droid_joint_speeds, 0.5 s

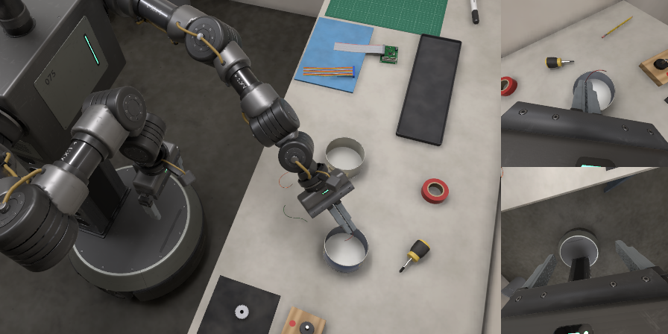R joints 116 27 -94 124 -84 24 -172, 425 -168 176, 0 0 -100, 0 -100 0, 110. L joints 95 -15 -125 34 -28 3 -70, 818 -92 102, 70 -34 -63, -61 -75 -27, 2. Torso joints 679. Camera 817 -546 1088, -23 46 -86, 94 34 -6

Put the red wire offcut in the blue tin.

[0.00, 0.00, 0.00, 0.00, 0.00, 0.00, 0.00, 0.00, -0.21, -0.15, -0.11, -0.41, 0.08, 0.15, -0.07, 0.95, 0.000]
